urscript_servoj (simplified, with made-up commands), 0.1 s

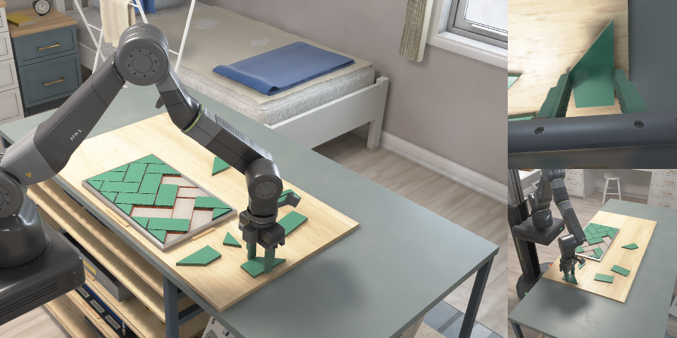R joints 36 55 75 0 50 -33, 483 -385 32, 0 0 -100, -5 -100 0, 49. Torso joints 457. Base. Camera -312 -1179 970, 59 62 -52, 73 -68 3
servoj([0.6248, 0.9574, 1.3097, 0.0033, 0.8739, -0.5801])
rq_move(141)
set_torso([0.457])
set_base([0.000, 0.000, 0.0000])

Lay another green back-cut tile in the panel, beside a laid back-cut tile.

servoj([0.6181, 0.9202, 1.3122, 0.0033, 0.9085, -0.5645])
rq_move(152)
set_base([0.000, 0.000, -0.0001])
